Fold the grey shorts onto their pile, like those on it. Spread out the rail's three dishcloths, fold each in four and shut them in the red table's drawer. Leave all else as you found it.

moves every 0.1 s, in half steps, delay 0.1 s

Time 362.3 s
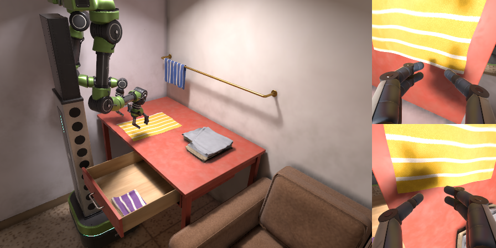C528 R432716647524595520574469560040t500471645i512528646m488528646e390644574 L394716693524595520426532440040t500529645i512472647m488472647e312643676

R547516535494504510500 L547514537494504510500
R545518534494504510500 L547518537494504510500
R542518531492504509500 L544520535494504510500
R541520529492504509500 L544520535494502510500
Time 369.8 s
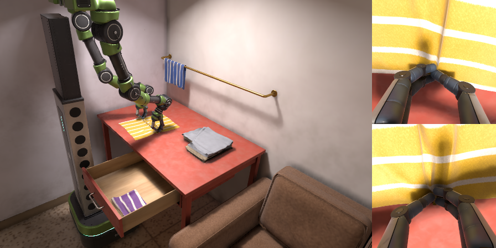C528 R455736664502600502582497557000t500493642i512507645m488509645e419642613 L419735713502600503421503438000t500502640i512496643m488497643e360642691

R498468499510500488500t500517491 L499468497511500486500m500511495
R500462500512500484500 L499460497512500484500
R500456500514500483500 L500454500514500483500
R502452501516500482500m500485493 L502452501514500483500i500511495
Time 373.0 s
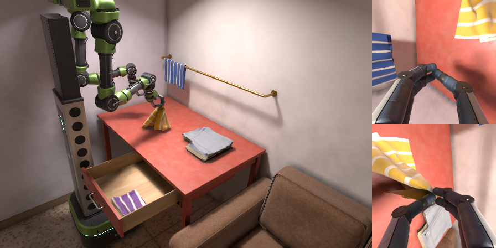C528 R462685669553572544561431540000t500495642i512506644m488509645e393645581 L425685718553572544443570456000t500505645i512496647m488497647e323645677

hold
hold
Li500502499m500502499
hold
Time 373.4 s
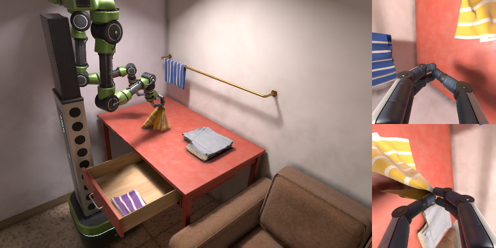C528 R462685669553572544561431540000t500495642i512506644m488509645e393645581 L425685718553572544443570456000t500504645i512496646m488496646e323645677

hold
hold
hold
hold
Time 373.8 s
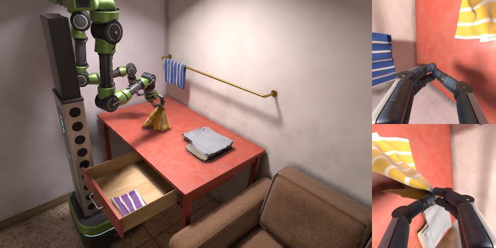C528 R462685669553572544561431540000t500495642i512506644m488509645e393645581 L425685718553572544443570456000t500504645i512496646m488496646e323645677

hold
hold
hold
hold
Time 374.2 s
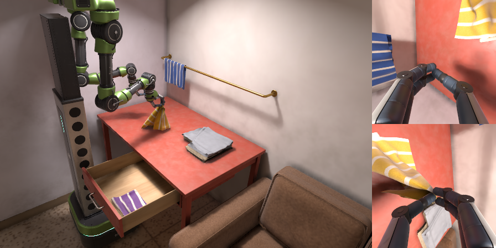C528 R462685669553572544561431540000t500495642i512506644m488509645e393645581 L425685718553572544443570456000t500504645i512496646m488496646e323645677

hold
hold
hold
hold
hold
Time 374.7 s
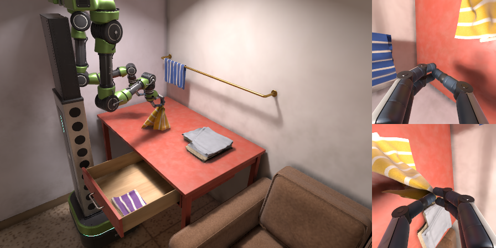C528 R462685669553572544561431540000t500495642i512506644m488509645e393645581 L425685718553572544443570456000t500504645i512496646m488496646e323645677

hold
hold
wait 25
L499500494497498501500
L496504491t500507501i500494501m500494501
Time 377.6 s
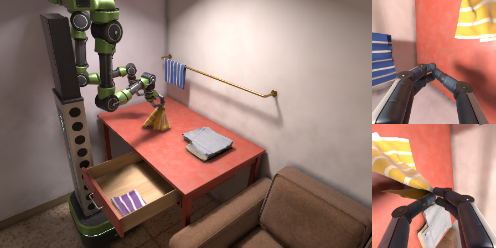C528 R462685669553572544561431540000t500495642i512506644m488509645e393645581 L425685718553572544443569456000t500504645i512496646m488496646e323645677

L496510483494494501500t500517501i500486500m500486500
L495514478492492502500t500521501i500474500m500474500
L495518471486488503500t500522500
L494522465483486504500t500514500m500485500
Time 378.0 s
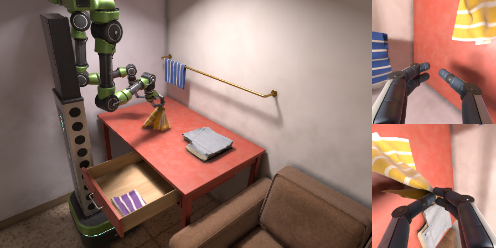C528 R462685669553572544561431540000t500495642i512506644m488509645e393645581 L425687715551574544444567451025t500521646i512479647m488480647e323645678

L494528458481484504500
L493532455478484505500
L494534454477482507500
L494534454475482505500
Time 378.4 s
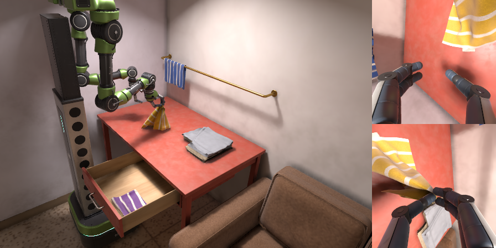C528 R462685669553572544561431540000t500495642i512506644m488509645e393645581 L424693708545580539448559438045t500532646i512469646m488470647e324645678

L494536454475482505500
L493536455477482507500
L492536457479480508500
L494538458479478508500
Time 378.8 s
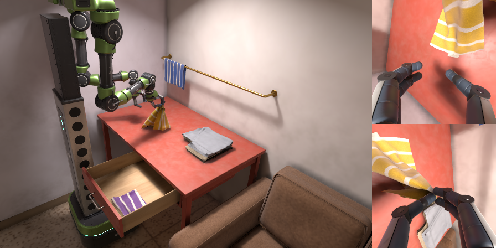C528 R462685669553572544561431540000t500495642i512506644m488509645e393645581 L423699700537587532454547425045t500532646i512469646m488470647e326645679

L496538457477476509500
L495538459479476510500
L495538459479476510500
L496538462479478510500
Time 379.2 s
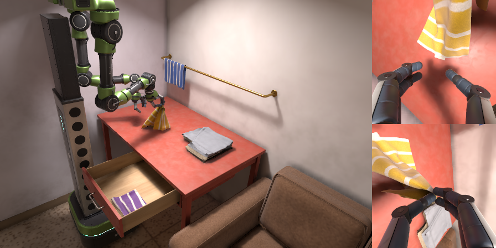C528 R462685669553572544561431540000t500495642i512506644m488509645e393645581 L422707692528593525463534414045t500532646i512469646m488469647e328646680

L497534465480480509500
L497532467483480508500
L497526475486484507500
L497522479488486507500
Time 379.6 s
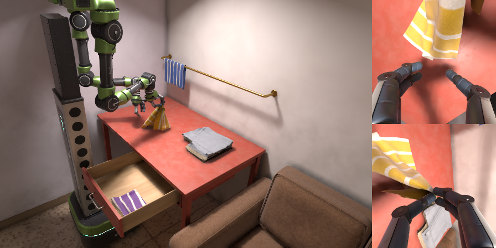C528 R462685669553572544561431540000t500495642i512506644m488509645e393645581 L422713686519597518473522406045t500532646i512469646m488469647e330646680

L498516485491490504500
L498512489493492503500
L497506493
hold
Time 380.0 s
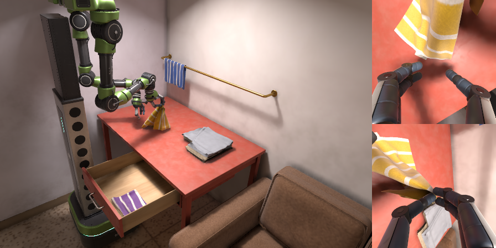C528 R462685668553572544561431540000t500495642i512506644m488509645e393645581 L421716683515598513479516404045t500532646i512469646m488469647e332646680

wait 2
R499500494
R500502488
R500504481499500502500
R500506474498500503500
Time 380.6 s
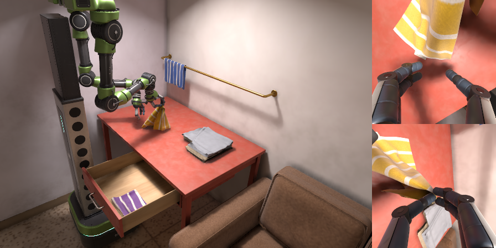C528 R462686668553572544561431540000t500495642i512506644m488509645e393645581 L421716683515598513479516404045t500532646i512469646m488469647e332646680

R501510465497500505500
R501514458495500504500
R502518452495500504500
R503522447494502506500
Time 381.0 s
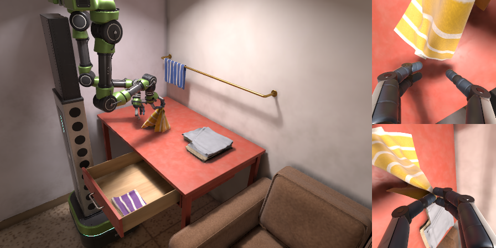C528 R462688662551575543563434541000t500495642i512506644m488509645e391645579 L421716683515598513479516404045t500532646i512469646m488469647e332646680

R502526444494502506500
R502530444494502506500
R501532446494500506500
R500532448493500507500
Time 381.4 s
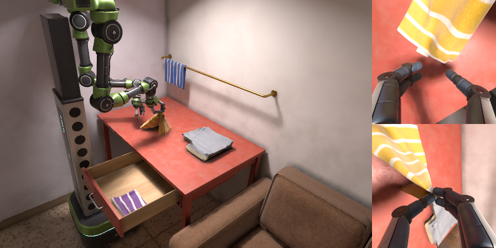C528 R463693652548578540565438543000t500495642i512506644m488509645e385644577 L421716683515598513479516404045t500532646i512469646m488469647e332646680

R499536450492500509500
R501538451492502509500
R500542452492502509500
R499546454492500509500
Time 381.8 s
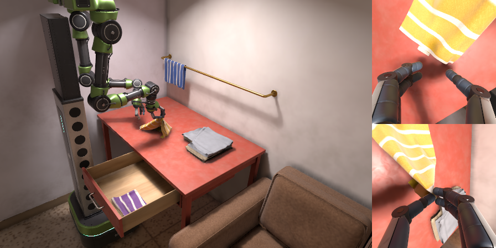C528 R463699644544582537568443545000t500495642i512506644m488509645e383644577 L421716683515598513479516404045t500532646i512469646m488469647e332646680

R497548456492500509500
R498548458492500509500
R496550462492500509500
R495550466492500509500
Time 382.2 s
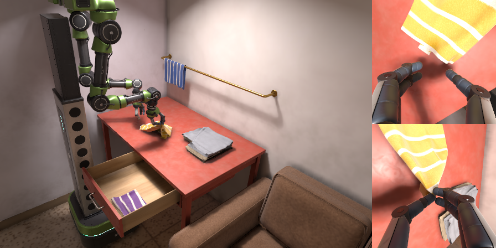C528 R463708635539586532572450548000t500495642i512506644m488509645e382644580 L421716683515598513479516404045t500532646i512469646m488469647e332646680

R493552470492500509500
R494552472491500511500
R492552476491500511500
R492552479491500511500
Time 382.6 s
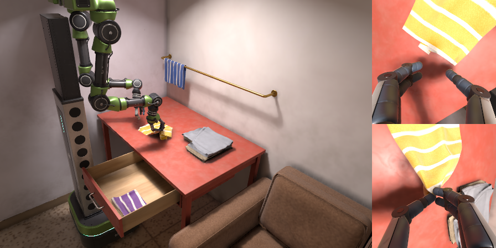C528 R462717630534589529574456550000t500495642i512506644m488509645e383644581 L421716683515598513479516404045t500532646i512469646m488469647e332646680

R493550481491500511500
R495546485492500509500
R494540487493500507500
R494534491494500506500
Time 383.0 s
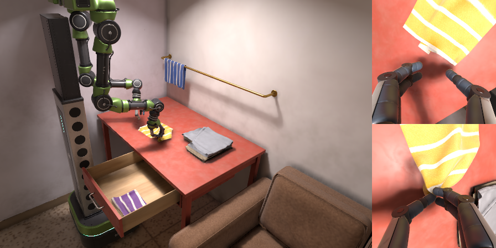C528 R461726627528593524577463552000t500495642i512506644m488509645e386645583 L421716683515598513479516404045t500532646i512469646m488469647e332646680

R494524494
R496516495496502502500
R497508498
R498504499499500502500
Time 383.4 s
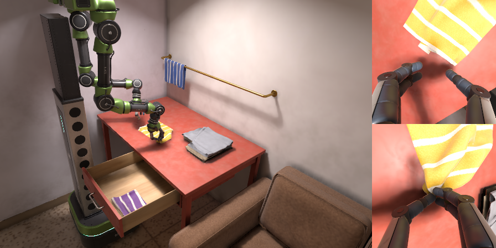C528 R461731625526594521578467553000t500495642i512506644m488509645e388645585 L421716683515598513479516404045t500532646i512469646m488469647e332646680

hold
hold
R498498499
hold
hold
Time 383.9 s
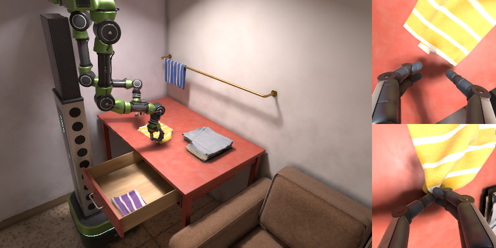C528 R461732625525595521578468553000t500495642i512506644m488509645e389645585 L421716683515598513479516404045t500532646i512469646m488469647e332646680

hold
R496498500
hold
hold
R498498499
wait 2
L499502497500504500500t500499500i500501500m500501500
L500504493500506500500
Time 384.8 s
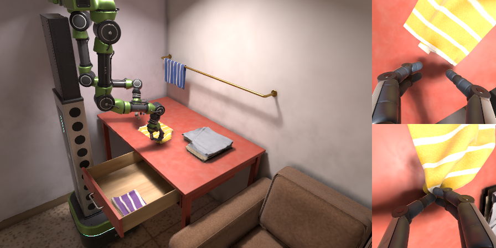C528 R460732625525595521578468553000t500495642i512506644m488509645e388645585 L421716683515598513479516404045t500532646i512469646m488469647e332646680

L501508487501510503500
L501510479501514503500
L502516475502520504500
L502520471502526504500
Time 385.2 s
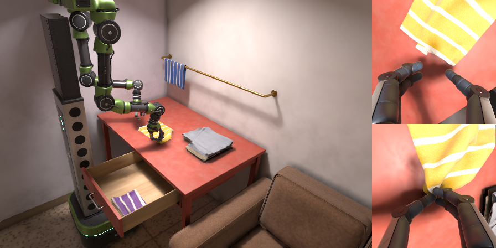C528 R460732625525595521578468553000t500495642i512506644m488509645e388645585 L422718681515598512472516405044t500531646i512470646m488470647e334646681

L504522472501528506500
L504522472501528506500
L503524473501528506500
L503526473501528506500
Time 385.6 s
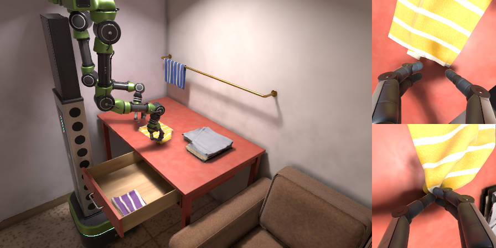C528 R460732625525595521578468553000t500495642i512506644m488509645e388645585 L423721676514598511458516411044t500531646i512470646m488470647e338646681

L503526476501528506500
L504526479500528507500
L502524482496526510500
L501524484495524511500
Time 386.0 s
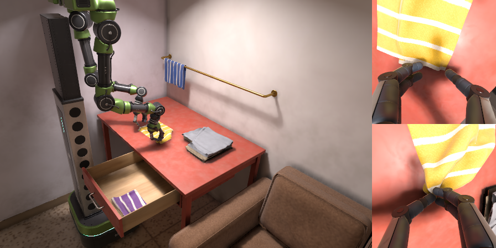C528 R460732625525595521578468553000t500495642i512506644m488509645e388645585 L424726672512599510443515419044t500531646i512470646m488470647e344646681

L501522487494520510500
L502518489495516508500
L500514493496512507500
L500510496497510505500
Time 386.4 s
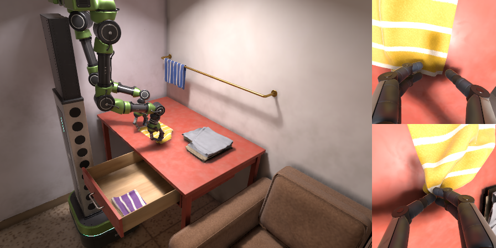C528 R460732625525595521578468553000t500495642i512506644m488509645e388645585 L424731669507600505432509427044t500531646i512470646m488470647e351645681

hold
hold
hold
L497502501
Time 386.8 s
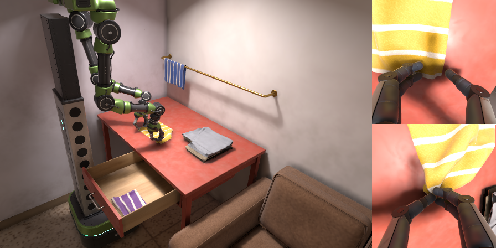C528 R460732625525595521578468553000t500495642i512506644m488509645e388645585 L424732669505600504428506430044t500531646i512470646m488470647e354644680

L498506499499500502500
L500510500498500503500
L501514498497500505500
L500516500495500504500
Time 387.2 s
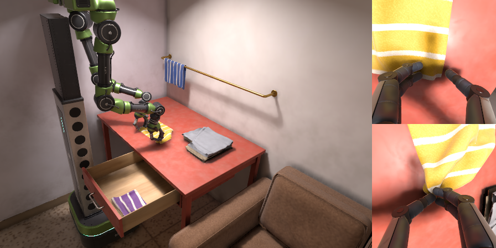C528 R460732625525595521578468553000t500495642i512506644m488509645e388645585 L424733669503600503428505430044t500531646i512470646m488470647e355644680

L500518500495500504500
L500514500
L500510500498500503500
hold
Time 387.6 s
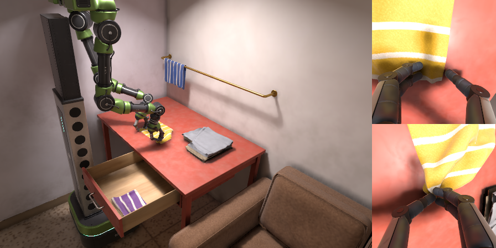C528 R460732625525595521578468553000t500495642i512506644m488509645e388645585 L425736669501600501428501430044t500531646i512470646m488471646e359643681

L498504499m500499500
Lm500499501
Lt500499500
Lt500496499i500502500m500502500
L497504498t500496500m500502501
Lt500495499i500503500m500503500
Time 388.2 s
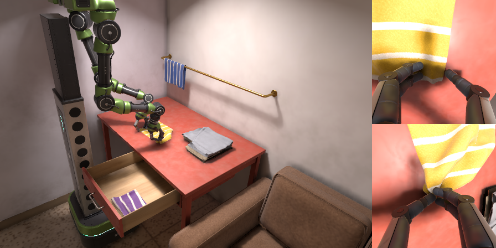C528 R460732625525595521578468553000t500495642i512506644m488509645e388645585 L425736669500600501428501430042t500530646i512471646m488471646e360643681

Lt500489497i500509498m500509499
Lt500499500i500501500m500500501
Lt500496500i500503500m500503500
Lt500495499i500504500m500504500
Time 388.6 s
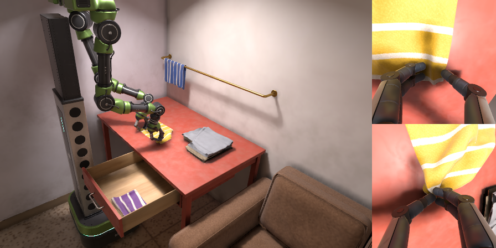C528 R460732625525595521578468553000t500495642i512506644m488509645e388645585 L425736669501600501428501430028t500522644i512476645m488476645e360643681

hold
Lt500495499m500505500
Lt500497500i500504500m500504500
Lt500497500m500504500
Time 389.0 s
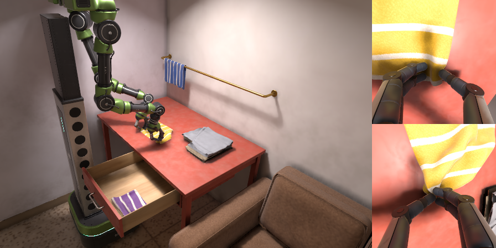C528 R460732625525595521578468553000t500495642i512506644m488509645e388645585 L425736669500600501428501430021t500517643i512479645m488479645e360643681

Lt500495499i500505499m500505499
Lt500493498i500507499m500507499
Lt500492497i500507498m500507498
Lt500490496i500508497m500508498
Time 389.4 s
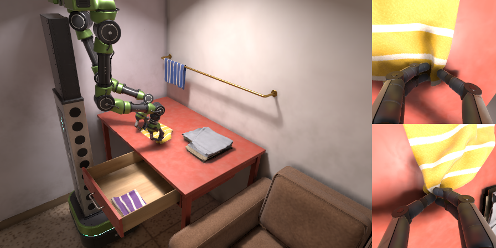C528 R460732625525595521578468553000t500495642i512506644m488509645e388645585 L425737669500600500428500430012t500513643i512484645m488484644e360643681

Lt500490497i500508498m500509498
Li500507498
Lt500491497i500508498m500509498
Li500508498m500509498
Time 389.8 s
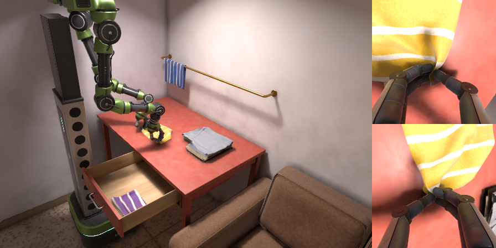C528 R460732625525595521578468553000t500495642i512506644m488509645e388645585 L425737669500600500428500430000t500506641i512490643m488489644e360643681

Lt500490495i500509497m500511496
Lt500488494i500511496m500512495
Lt500487494m500512495
Lm500512495
L496504500t500487493i500511496m500513495
Lt500486493
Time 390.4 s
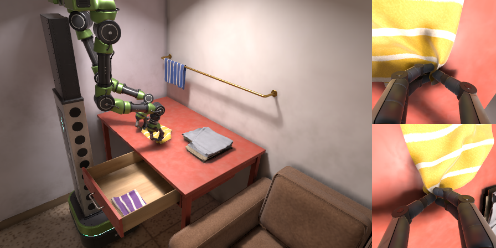C528 R460732625525595521578468553000t500495642i512506644m488509645e388645585 L425736669500600500428500430000t500505641i512492644m488490644e360643681

hold
hold
Li500512495
hold
Lm500514494
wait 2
R497496501 L496500500501500498500
R499494502 L496496500502500497500
R499490502501500498500 L494488501506502494500
R498486503 L496480502507502493500
R497480505 L498470503509502489500
